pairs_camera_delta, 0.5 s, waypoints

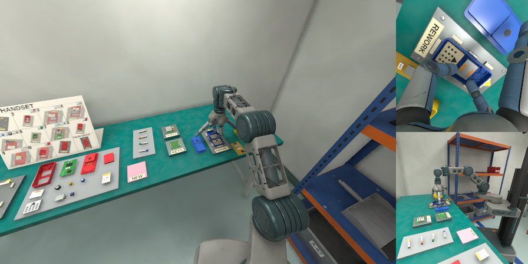R 110 6 879, 0 73 68, -25 -66 71, 30, tips 0 -25 158, 123 0 139, 0 24 157, -122 0 140. Camera 648, 0 -74 -67

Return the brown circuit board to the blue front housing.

position x=+67 y=+16 z=-29 rotation rx=+1.9 ry=+33.8 rz=+32.1 grip=+1 thumb thumb_x=+0 thumb_y=+0 thumb_z=+0 index index_x=+2 index_y=+0 index_z=-1 middle middle_x=+0 middle_y=+0 middle_z=+0 ring ring_x=-1 ring_y=+0 ring_z=-1
